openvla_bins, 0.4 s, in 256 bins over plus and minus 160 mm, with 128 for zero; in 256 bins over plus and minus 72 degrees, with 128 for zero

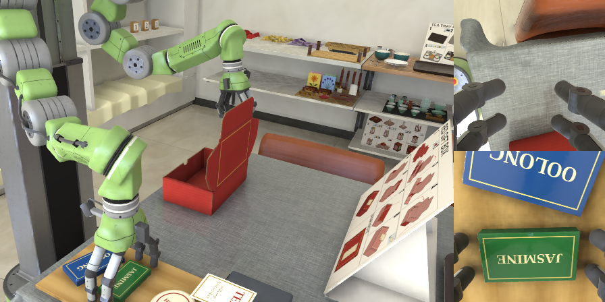R -188 233 724, -7 90 42, 45 -35 82, 110, tips 18 -63 146, 18 63 146, -18 63 147, -18 -63 147. L 33 -104 1243, 10 93 35, 82 13 -55, 44, tips 18 30 147, 18 -30 147, -18 -30 147, -18 30 147. Base. Camera 551, 6 -91 -42

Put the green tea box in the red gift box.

128 128 128 128 128 128 196 128 134 128 128 124 128 128 124 128 128 132 128 128 128 128 128 128 128 91 128 128 128 128 128 128 128 128 128 128 128 128 128 128 128
